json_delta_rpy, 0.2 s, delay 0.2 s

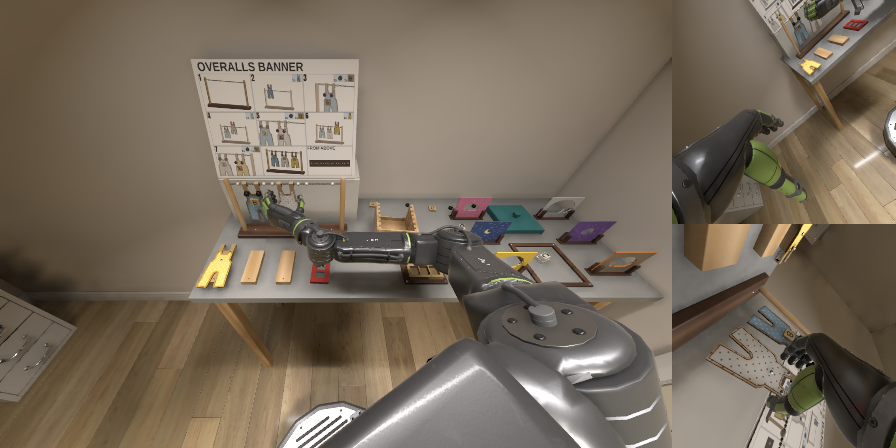R 620 -172 155, 89 -46 4, 46 89 -8, 60, tips 15 9 124, 21 84 125, 4 84 125, -13 85 122, -28 87 109. L 328 483 239, 0 -1 -100, -81 58 -1, 96, tips 15 12 123, 21 -106 124, 4 -106 125, -13 -107 122, -28 -104 102. Base. Head -30 44. Camera 93 -39 563, 62 -36 -69, -49 -87 0

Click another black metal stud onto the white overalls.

{"right": {"position": {"x": -4.9, "y": 3.3, "z": 0.4}}}
